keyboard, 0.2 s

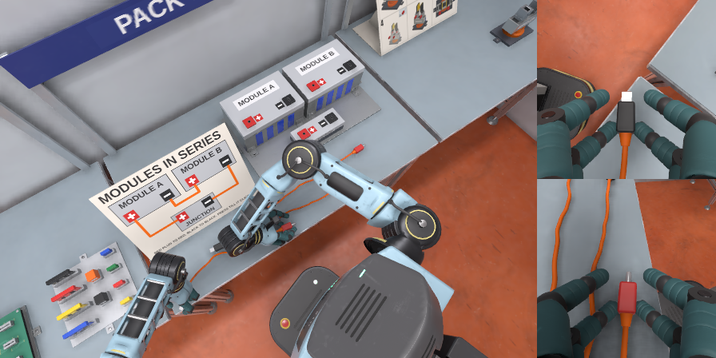R 1 981 237, 66 67 34, 46 0 -89, 32, tips 19 -24 131, 19 24 131, -19 15 130, -19 -15 130. L -311 950 6, -12 93 -34, -94 0 34, 32, tips 19 24 131, 19 -24 131, -19 -16 130, -19 15 130. Base. Camera 1012, -5 92 38, 100 6 0

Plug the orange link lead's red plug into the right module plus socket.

R> d1 r9 s1 k1 j2 L> d1 r9 s1 i2 l1
